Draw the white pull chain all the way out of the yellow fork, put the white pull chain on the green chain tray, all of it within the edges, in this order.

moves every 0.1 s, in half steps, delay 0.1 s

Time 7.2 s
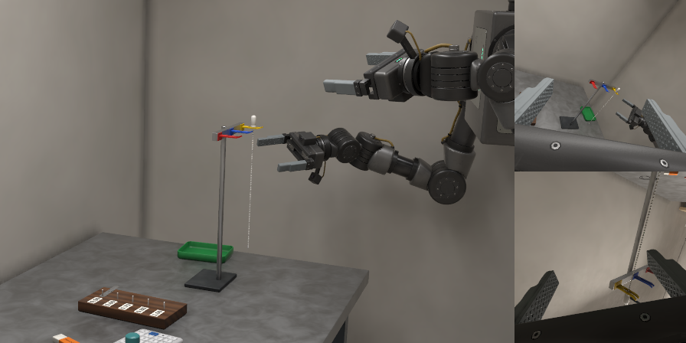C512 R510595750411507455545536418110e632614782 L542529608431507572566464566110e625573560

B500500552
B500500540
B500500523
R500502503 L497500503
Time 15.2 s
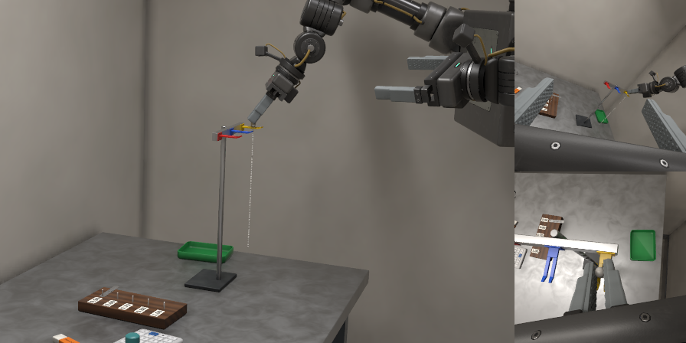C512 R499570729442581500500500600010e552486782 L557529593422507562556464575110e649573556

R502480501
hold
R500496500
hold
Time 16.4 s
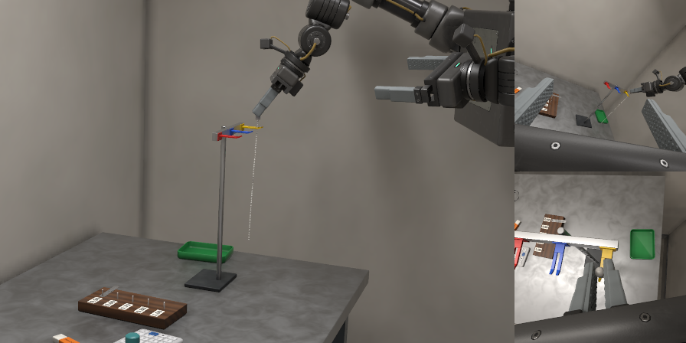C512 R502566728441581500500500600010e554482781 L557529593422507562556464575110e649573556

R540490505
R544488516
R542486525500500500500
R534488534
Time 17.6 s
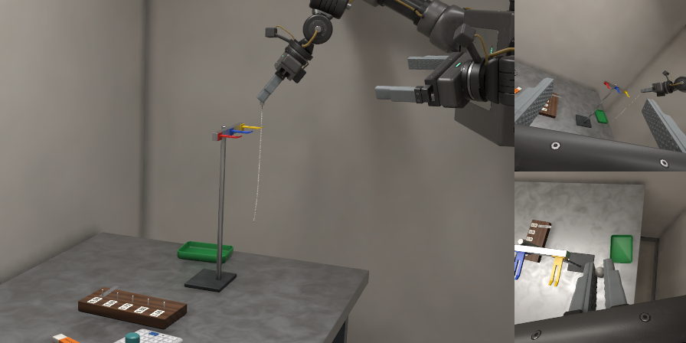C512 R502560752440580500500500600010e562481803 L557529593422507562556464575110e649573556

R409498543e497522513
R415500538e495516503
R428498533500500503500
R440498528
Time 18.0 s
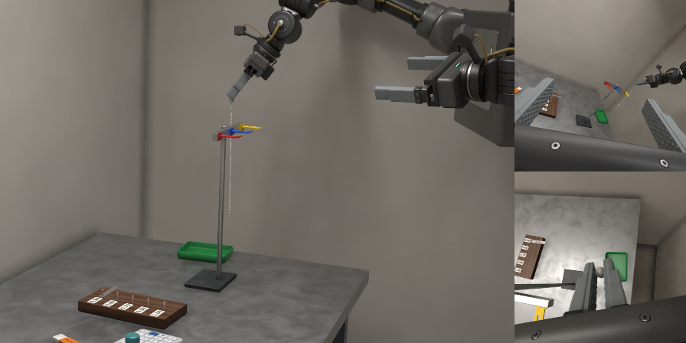C512 R484560761441580500500500600010e561486807 L557529593422507562556464575110e649573556

R451500521
R460498516
R473500511
R485500506
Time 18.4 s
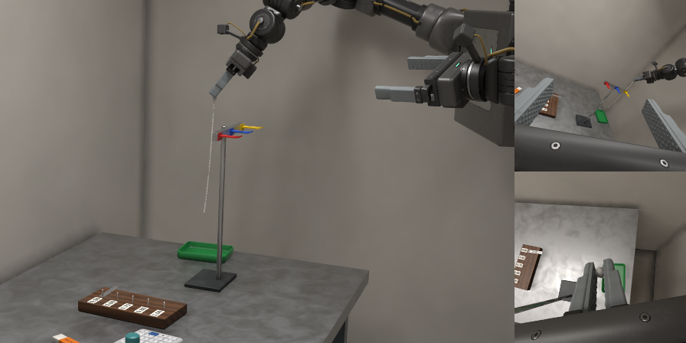C512 R474560765440580500500500600010e559489806 L557529593422507562556464575110e649573556

R495500503
R499498502
hold
hold
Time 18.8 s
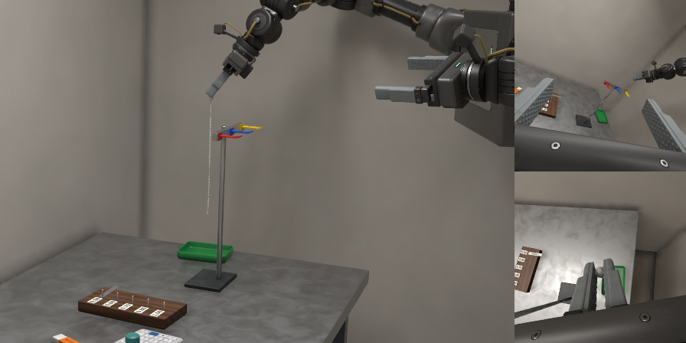C512 R472560766440580500500500600010e559489805 L557529593422507562556464575110e649573556

hold
R500512500
R500530500
R502560501
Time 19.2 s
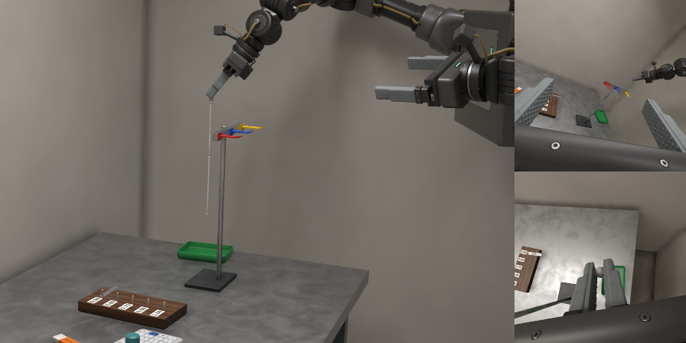C512 R472562766440580500500500600010e559490805 L557529593422507562556464575110e649573556

R502584501499500502500
R499596502
R499598502e483554496
R500596500
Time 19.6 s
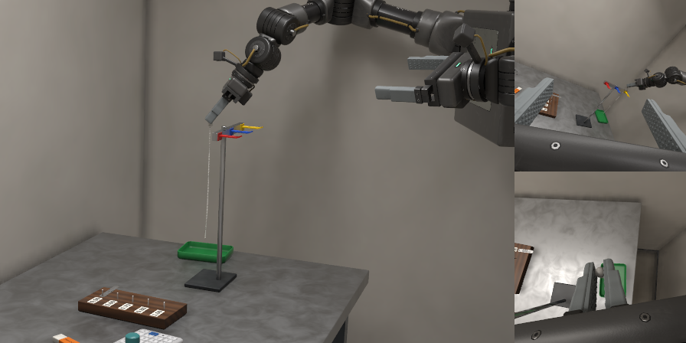C512 R472580766440580500500500600010e556499806 L557529593422507562556464575110e649573556

R501594498
R501596498
R500598500
R499598502
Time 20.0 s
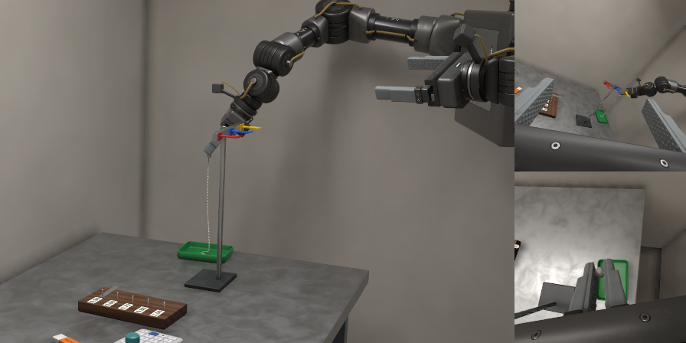C512 R472600766440580500500500600010e553512805 L557529593422507562556464575110e649573556

R499596502e491560482
R500596500e494570482
R501594498e501582490
R501596498
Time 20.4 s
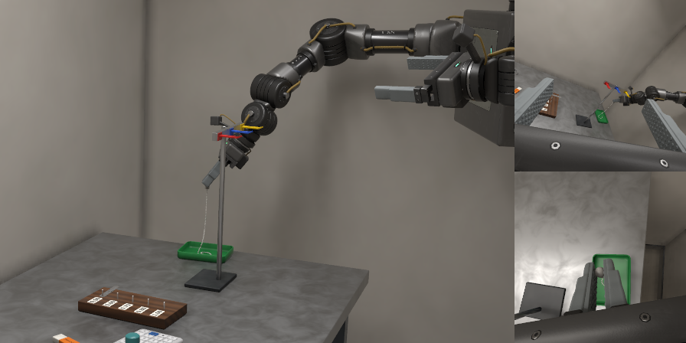C512 R472621766440580500500500600010e551526802 L557529593422507562556464575110e649573556

R500596500
R500596500
R500594500
R500588500
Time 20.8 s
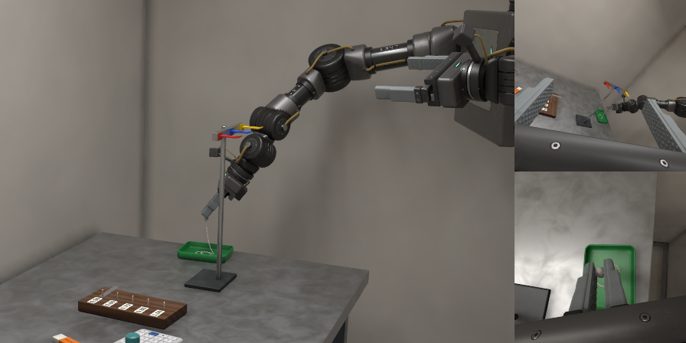C512 R472641766440580500500500600010e551543797 L557529593422507562556464575110e649573556

R501580498
R501568498
R500552500
R500534500
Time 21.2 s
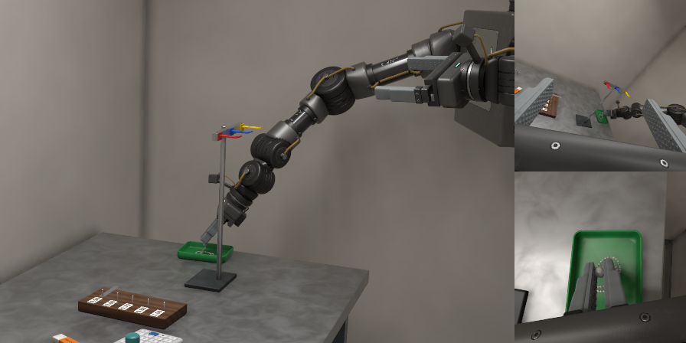C512 R472657766439580500500500600010e554557789 L557529593422507562556464575110e649573556

R500520500
hold
hold
R500500500
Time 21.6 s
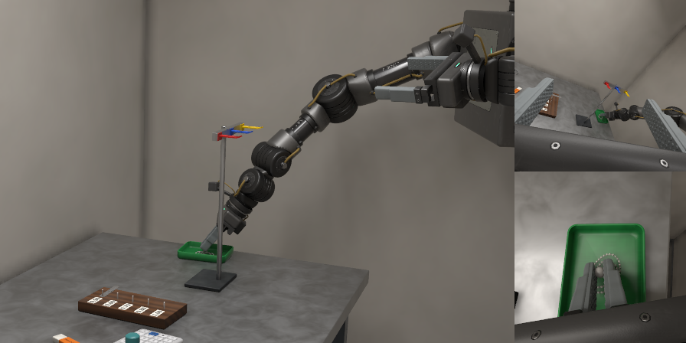C512 R472661766439579500500500600010e555562786 L557529593422507562556464575110e649573556

hold
hold
R500500500500500500520
hold
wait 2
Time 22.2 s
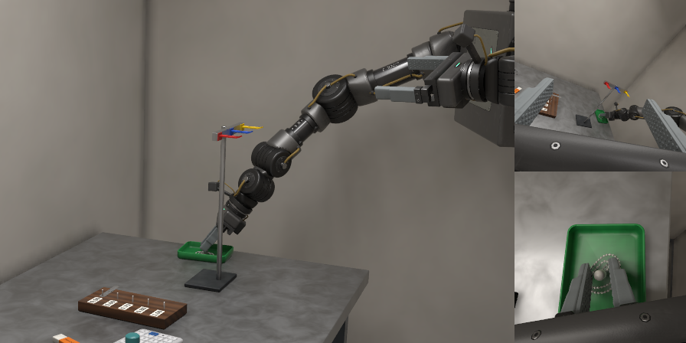C512 R472661766439579500500500600029e555562786 L557529593422507562556464575110e649573556

R500498500
R503486500
R506472500500500500540e497478529
R512446502
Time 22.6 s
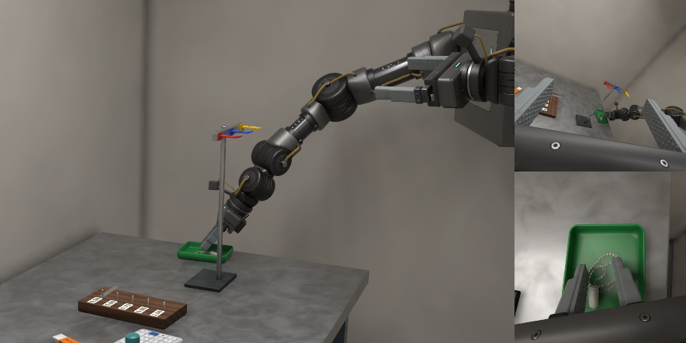C512 R472659766439579500500500600037e555561787 L557529593422507562556464575110e649573556

R520426501
R527412502
R531416500
R531422500
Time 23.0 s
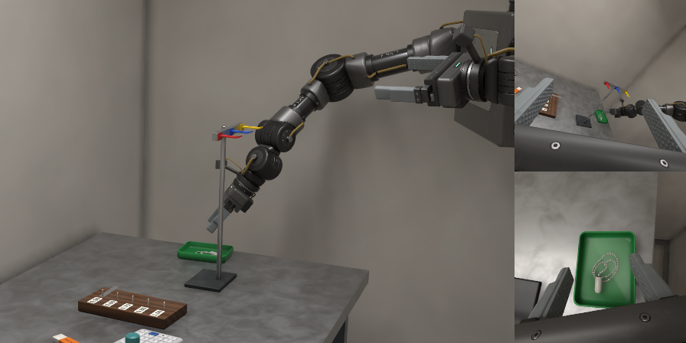C512 R477644766439579500500500600070e554549798 L557529593422507562556464575110e649573556

R528434500
R521456500
R513474500
R506488500
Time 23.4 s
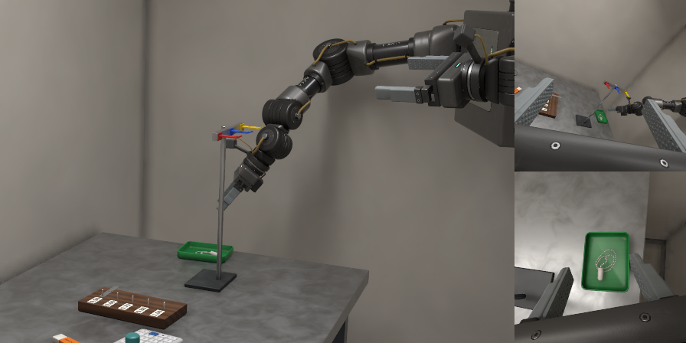C512 R482632766439579500500500600070e555539807 L557529593422507562556464575110e649573556

hold
hold
hold
hold
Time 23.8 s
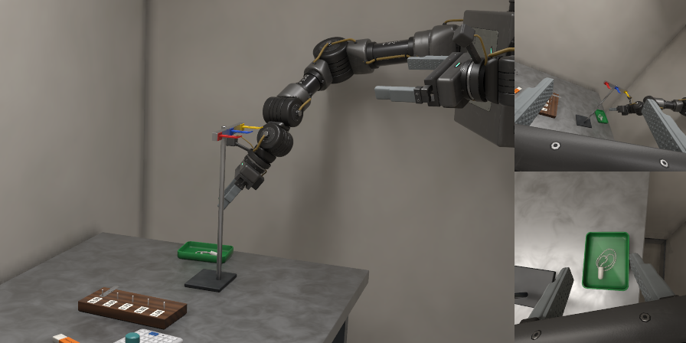C512 R482631766439579500500500600070e555538808 L557529593422507562556464575110e649573556

hold
hold
hold
hold
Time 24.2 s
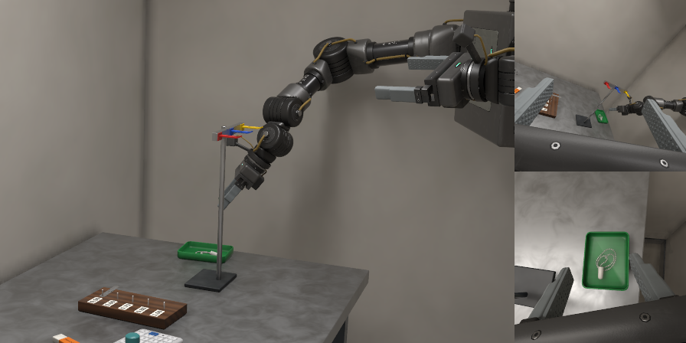C512 R482631766439579500500500600070e555538808 L557529593422507562556464575110e649573556

done
